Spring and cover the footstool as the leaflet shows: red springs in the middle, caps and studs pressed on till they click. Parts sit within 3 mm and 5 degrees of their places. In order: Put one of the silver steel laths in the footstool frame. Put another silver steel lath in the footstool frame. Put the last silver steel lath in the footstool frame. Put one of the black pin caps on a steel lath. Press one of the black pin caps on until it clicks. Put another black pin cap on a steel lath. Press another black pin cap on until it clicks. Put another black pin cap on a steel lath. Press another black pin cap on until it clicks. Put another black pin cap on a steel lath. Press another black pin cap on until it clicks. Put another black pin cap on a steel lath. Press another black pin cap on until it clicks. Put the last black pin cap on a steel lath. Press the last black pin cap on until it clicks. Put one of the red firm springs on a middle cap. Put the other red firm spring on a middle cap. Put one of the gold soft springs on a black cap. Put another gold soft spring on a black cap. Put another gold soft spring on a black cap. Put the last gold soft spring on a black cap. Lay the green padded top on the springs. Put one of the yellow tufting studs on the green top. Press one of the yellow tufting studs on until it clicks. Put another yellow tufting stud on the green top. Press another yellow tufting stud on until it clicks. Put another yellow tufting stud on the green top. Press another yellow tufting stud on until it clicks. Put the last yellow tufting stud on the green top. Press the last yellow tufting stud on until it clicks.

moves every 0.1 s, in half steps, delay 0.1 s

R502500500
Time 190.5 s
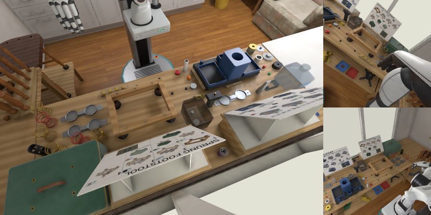C562 R382621454500600500535500406136t521485675i530648677m506649678r482650673l460647646e457534525

Ri499500500m500498500
Ri497500500m500473498r500485502l500497502
Ri494500500m501437479r501441491l502469509
Ri493500499m502425446r502417458l509424494
Rm503448440r503433425l510416453
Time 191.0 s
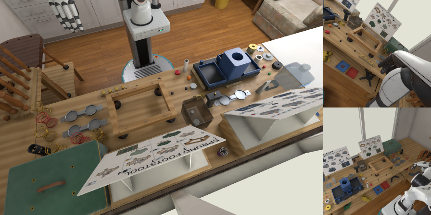C562 R382621454500600500535500406125t521485675i526649677m506613672r482622674l461636651e457534525

Rm502480460r502472437l506450436
Rm501496486l501488454
Rm500499492l500502481
Ri500501500m500500494r500500497l501501494
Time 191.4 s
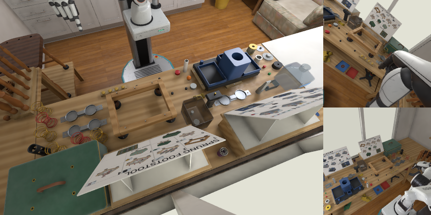C562 R382621454500600500535500406097t521484675i522643678m509562612r485557596l469554592e457534526

R500508482t500506501i500496500m500500495l501501496
R498522452500500502500t500511501i500490500
R497536428t500514501i500488500
R496544414498500504500t500513500i500489500
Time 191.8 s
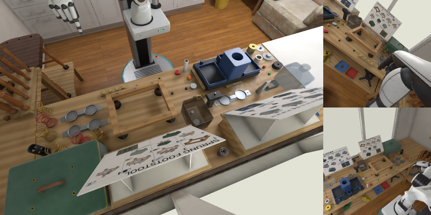C562 R382623449499600500535500406087t522491676i522637678m509562605r486557593l470555585e454534524

R496546410497502506500t500512500i500488500
R498546408t500512500i500489500
R497544408494500505500t500512500i500489500
R496546408495500507500t500511500i500489500
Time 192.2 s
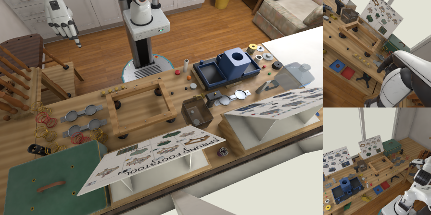C562 R381633429498600501535502406063t522508677i522621678m509562605r486557593l470555585e445536516

R496546408495502507500t500510500i500488500
R496544408t500510500i500488500
R497544408494502505500t500510500i500489500
R497546408495500507500t500510500i500495500
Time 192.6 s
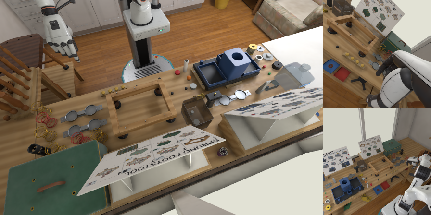C562 R379644409495600500534502406041t522522677i522606678m509562605r486557593l470555585e436541504

R496544410493500507500t500499500
R496546408t500509499i500487498m500500498r500501499l501500498
R496546408494502505500t500502500i499498500m500500501r500500501l501500500
R496546408495502507500t500504500m500500501r500500501
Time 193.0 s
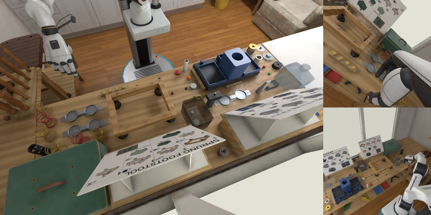C562 R378654388493600499534501406030t522529676i522598678m509562605r486557593l470555584e428549490

R498546410t500501500l500500501
R498548410494500505500
R496550412495500507500
R496554416495502507500
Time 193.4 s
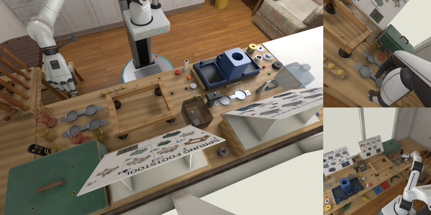C562 R377665368491600498534502406026t522533676i521599678m509562606r486557594l470555585e423561476

R497558426494502505500
R496562436492500505500
R498560452
R499550472494500505500
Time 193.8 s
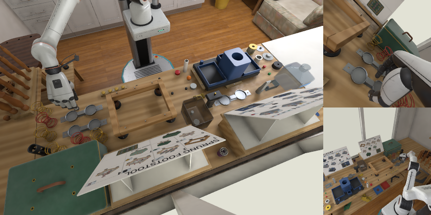C562 R376678351488599497533502406026t522533676i521599678m509562606r486557594l470555585e420577463

R499532488
hold
hold
R500496502
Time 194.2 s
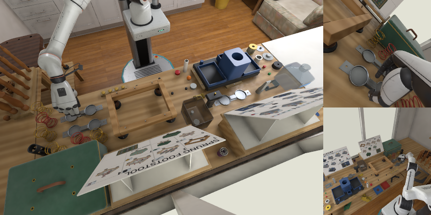C562 R375686347486599496533501406026t522533676i521599678m509562606r486557594l470555585e419582460

hold
hold
R500496502
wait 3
R504502502500502500500
R506510501500504500500
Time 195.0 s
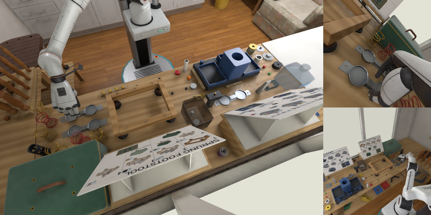C562 R375686347486599495533500406026t522533676i521599678m509562606r486557594l470555585e419582460

R506512501
R504510502
R502508502
R500506502
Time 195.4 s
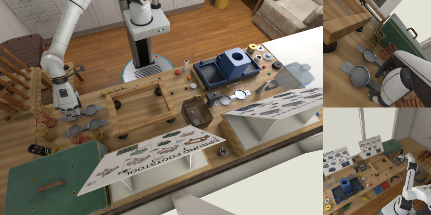C562 R376689346486599496531500405026t522533676i521599678m509562606r486557594l470555585e419583460

hold
hold
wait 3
R502498504
hold
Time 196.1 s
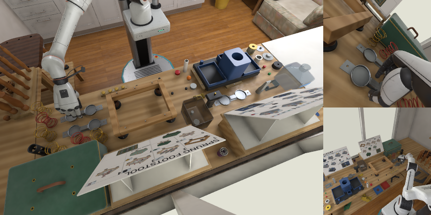C562 R376690346486599495531500405026t522533676i521599678m509562606r486557594l470555585e419583460

hold
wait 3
R502500502
R502502502
R500502504
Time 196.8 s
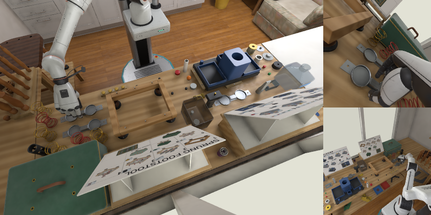C562 R376690347486599495531500405026t522533676i521599678m509562606r486557594l470555585e419583460

R500502504
hold
R502500502
R502500502
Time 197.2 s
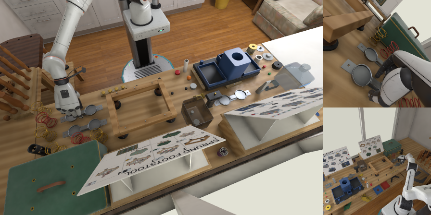C562 R376691347486599496531500405026t522533676i521599678m509562606r486557594l470555585e419584459

R502502502
hold
R500498502
Ri500501500
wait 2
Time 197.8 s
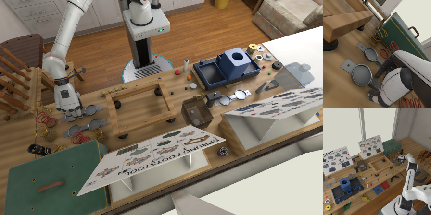C562 R376691347486599495531500405025t522533676i522599678m509562606r486557594l470555585e419584459

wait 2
Ri500499500
Rt500504500i500495500
hold
Ri500494500
Rt500503501i500494500
Ri500494500
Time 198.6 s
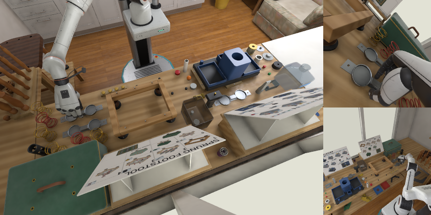C562 R376691347486599495531500405019t522537676i522594679m509561605r486557594l470555585e419584459

Rt499504500i500493499
Rt499506500i500493500
Rt500506500i500498500
Rt500505500
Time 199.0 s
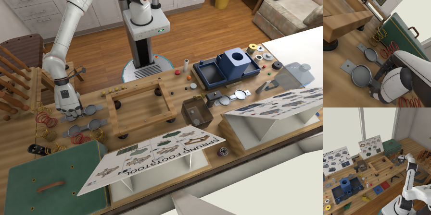C562 R376691346486599495531500405011t521543677i522588679m509561605r486557594l470555585e419584459

Rt500506500i500500499
Rt500504499i501494499
Rt502518494i504478493m500500497r500501497l501501497
R502498502t503532487i506465486m500499495r500500496l501500496
Rt504539483i507459481r500500496l501501496
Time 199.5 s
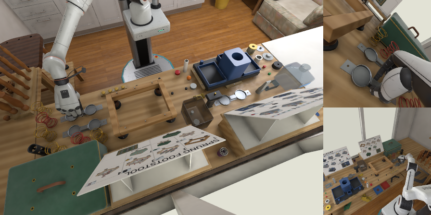C562 R376691347486599495531500405007t521547677i522588679m509562606r486557594l470555585e419584459

R500488502i508461482m500500495r500500496l501501496
R502474502i508460482m500500495r500500496l501501496
R504450502500510500500m500500496r500501496
R508428501500524500500m500500496r500501496l500501497
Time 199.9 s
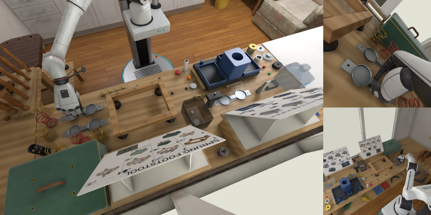C562 R376691347486599496531500405005t522548676i522586678m509562599r486557588l470557579e419583460

R520416500500532502500m500500496r500501496l500501497
R532418501500534502500m500500496r500501496l500501497
R544426502500534502500m500500496l500501497
R552438501502534502500m500501496r499502498
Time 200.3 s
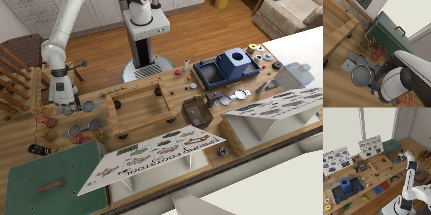C562 R380674347486599498510500400005t522548676i522586678m509562593r486558582l469558575e427570464

R562448500502532502500
R566460500500530502500m500502498r499502499l500501499
R566468502500530502500
R568476502502530502500
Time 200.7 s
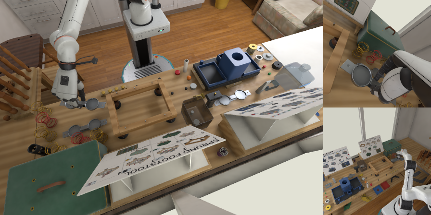C562 R393663347486599502485499401005t522548676i522586678m509563589r485560580l469559573e437561468

R572480501502530502500
R579486503502530502500
R583490502502534502500
R587490502502536502500
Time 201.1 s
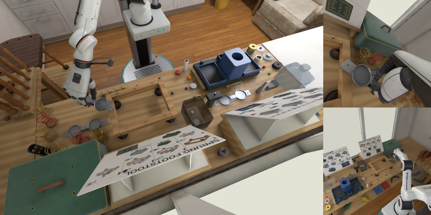C562 R408660347487599505463500407006t522548676i522586678m509564589r485560580l469560572e447557470

R587492502502534504500
R589494502500536504500
R587494502502536502500
R587494502502536502500
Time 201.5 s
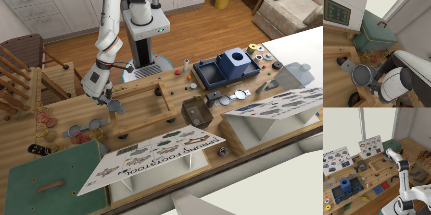C562 R425659348488599508442500419006t522548676i522586678m509564589r485560580l469560572e457557468

R587496502502536502500
R589498502502536500500
R589500502502536500500
R585502502502534502500
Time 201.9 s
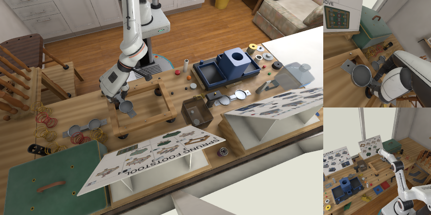C562 R444659348491599511421499438006t522548676i522586678m509564589r485560580l469560572e467563463

R583506502502534502500
R568512502502530500500
R553520503502524500500
R530516503502514500500
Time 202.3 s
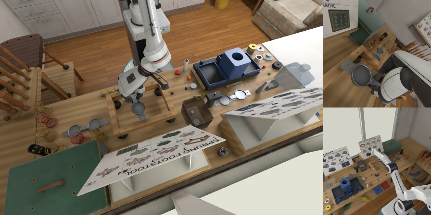C562 R464660348494599513407499463006t522548676i522586678m509564589r485560580l469560572e476573456

hold
R498498502
hold
hold
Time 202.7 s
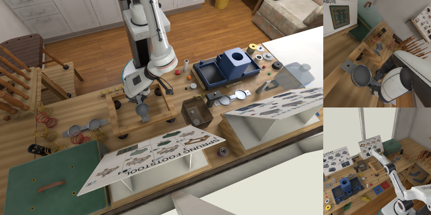C562 R468663348495599514405499469006t522548676i522586678m509564589r485560580l469560572e478577453

hold
hold
R498496500
R498496500500502500500
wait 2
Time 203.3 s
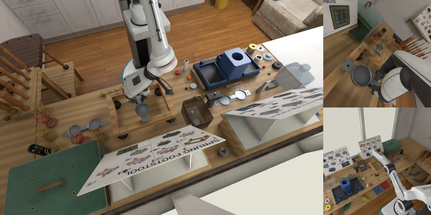C562 R467663348495599514405500470006t522548676i522586678m509564589r485560580l469560572e478578453

R500502498
R501506494
R502508496
R502504498
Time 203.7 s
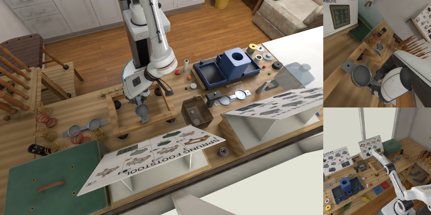C562 R468664347495599514405500470006t522548676i522586678m509564589r485560580l469560572e478580452

R500504500
R500506502
R498508502
R498508502
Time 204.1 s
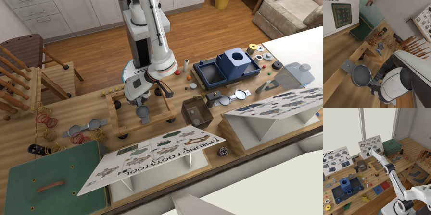C562 R468666347495599514405500470006t522548676i522586678m509564589r485560580l469560572e478581451

R498506502
R500502502
hold
hold
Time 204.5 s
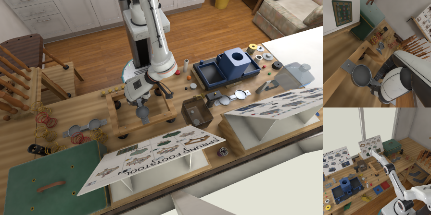C562 R468668347495599514405499470006t522548676i522586678m509564589r485560580l469560572e478581451

R500500502t502520494i503479493
Rt500499500i500499500
Ri500501500
Rt500499500i500501500
Rt500499500i500501500
Rt500498500i499502500
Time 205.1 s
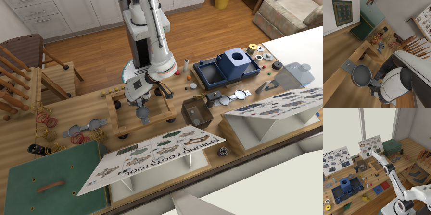C562 R468668347495599514405499470010t521546676i522589679m509564589r485560580l469560572e478581451

Rt500491500i499508499m500498506r500499502l501497503
Rt500488500i499513499m500499506r500497509l500498504
Rt500491500i500510499m500499511l501497508
Ri500503500m499500506r500499504l501499505
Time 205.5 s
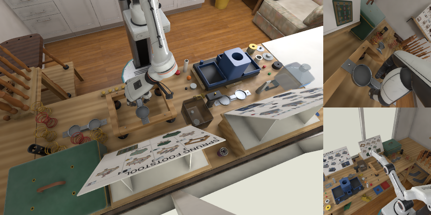C562 R468668347495599514405500470024t521535677i521599678m509563595r486558586l468557576e479581451

Ri500498500m499501505r500500503
Rm500500503r500500503l501500502
Ri500498500m500500503l501500502
Rm500500503r500500503l500500502
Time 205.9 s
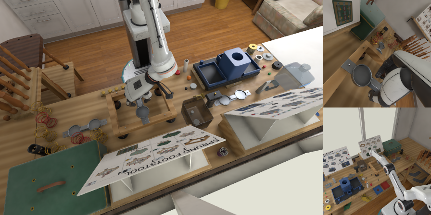C562 R468668347495599514405500470027t521533676i521600678m509563601r486557590l469556581e478581451

Rm500500503r500500503l500500502
hold
R498484502m500500502l501499502
R498460502
R484450497498500498500t500494500i500506500
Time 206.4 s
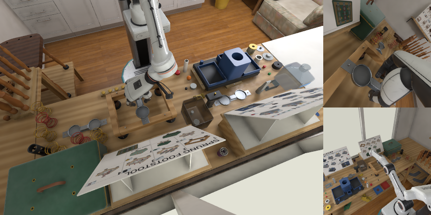C562 R468667347495599514405500470026t521533676i521600678m509562605r486557594l469556584e478581451

R455462490496500496500t500488500i500512500
R424478483492498497500t500484500i500516500
R406490479490498497500
R397498477487500495500
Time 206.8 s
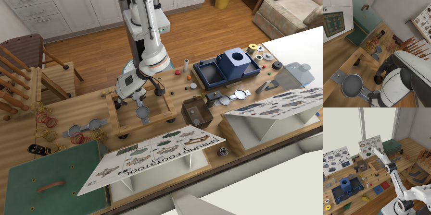C562 R458659344496599511405500469044t521522677i521612678m509562606r486557594l470555585e474577453

R395502478487500495500
R393506478487500495500
R395508476486500497500
R395508476486500497500
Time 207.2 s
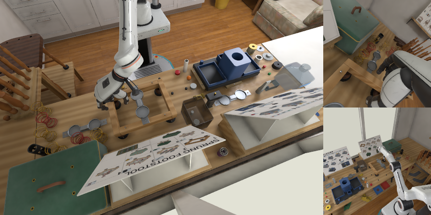C562 R436660338500600503405501469052t521516676i521617678m509562606r486557594l470555585e463575453

R395508476486500497500
R395512476486500495500
R397518475487498495500
R397526475486498497500
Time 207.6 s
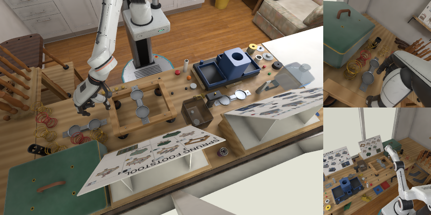C562 R413662332503600494405501468052t521516676i521617678m509562606r486557594l470555585e452577452

R401536477486500497500
R414550482486500497500
R432562484486500497500
R455564490488500497500
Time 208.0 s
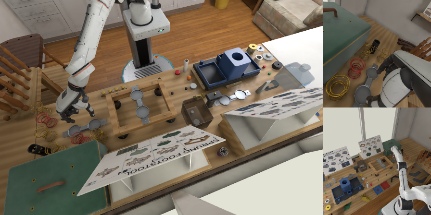C562 R392670326507599487406502467052t521516676i521617678m509562606r486557594l470555585e442586449

R476558496490500499500
R492538501
R500518502496502500500
hold
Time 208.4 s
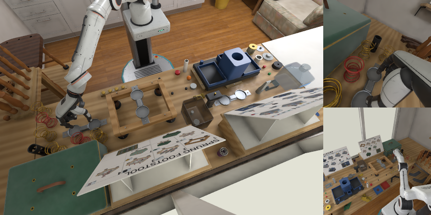C562 R385682324509598481406502467052t521516676i521617678m509562606r486557594l470555585e437591448

hold
hold
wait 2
R504496504
hold
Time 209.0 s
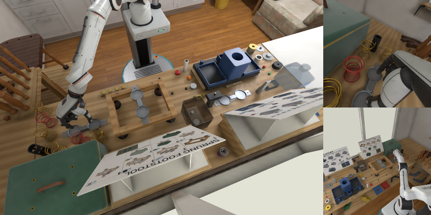C562 R385683324508598480405501467052t521516676i521617678m509562606r486557594l470555585e437591448

hold
hold
R498510504
R494522505
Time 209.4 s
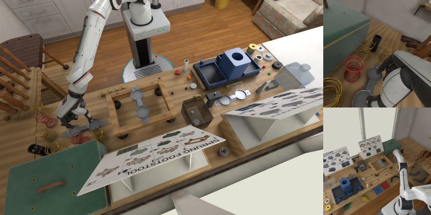C562 R386683324508598480405501467052t521516676i521617678m509562606r486557594l470555585e438591448

R496528504
R500520502
R502514504
R500510504
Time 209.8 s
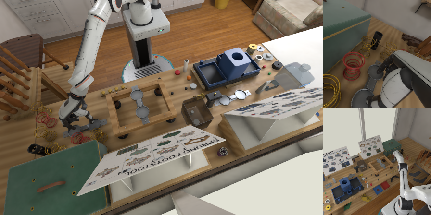C562 R385689324509598480405502467052t521516676i521617678m509562606r486557594l470555585e437593447

R497504510
R496500520
R494496525
R494496523
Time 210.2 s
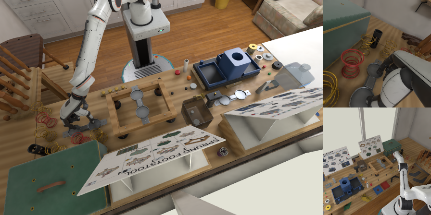C562 R384690326508598480405501467052t521516676i521617678m509562606r486557594l470555585e437592448

R494496523
R494498525500502500500
R494498525
R494498525
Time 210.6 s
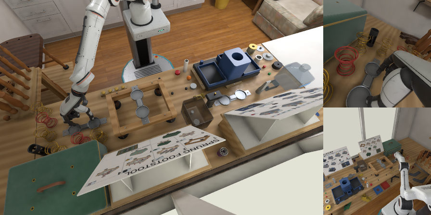C562 R383690331508598479405501468052t521516677i521617678m509562606r486557594l470555585e436587450

R492498525
R494498523
R497498514t500499500
hold
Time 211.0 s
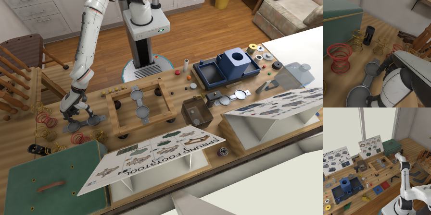C562 R381690336508597479405501468052t521516677i521617678m509562606r486557594l470555585e435583452

hold
Rt499500500
hold
R502494498
R504490496
R504480496
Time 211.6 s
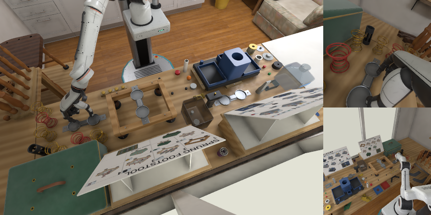C562 R381690336508598480405501468053t522515677i521617678m509562606r486557594l470555585e435583452

R502470500
R500462502
R500462502500498502500t500503500i500497500
R500474498502484502500t500509500i500491500
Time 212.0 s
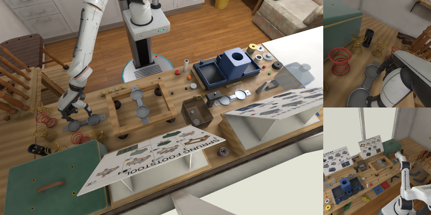C562 R381685335508598480405501468053t521515676i521617678m509562606r486557594l470555585e436581453

R502490496506472501500t500512500i500488500
R502496496506468503500t500511500i500488500
R504496496506466503500t500510500i500495500
R502496496506466503500t500502500i500496500
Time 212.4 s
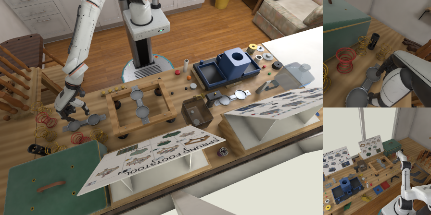C562 R382682334509598485412501452035t521527677i521605678m509562606r486557594l470555585e435580454

R499496494504466504500t500503500i500496500
R502498496504466504500t500503500
R504496496505466506500t501516497i501485497m500500497r500500497l500501497
R504496496503466506500t501502500i500498500m499500500r501500500l501500500
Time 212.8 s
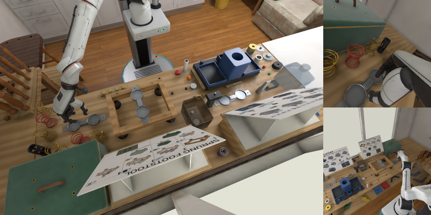C562 R382682333509599492425501434029t521531677i522600678m509562605r486557594l470555585e432581454

R502496496503466506500t500497501i499503501m500500501r500500501l500500501
R502498496503466506500
R504498496502466504500
R506500497502466504500t500499500
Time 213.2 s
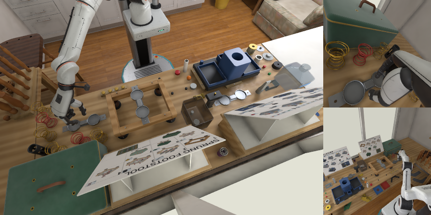C562 R382682332504600498448500415024t521535677i521598678m509562605r486557594l469555585e430583454

R504498498501468506500l501500500
R504498498501468506500
R504498498501466506500
R504502498501466506500
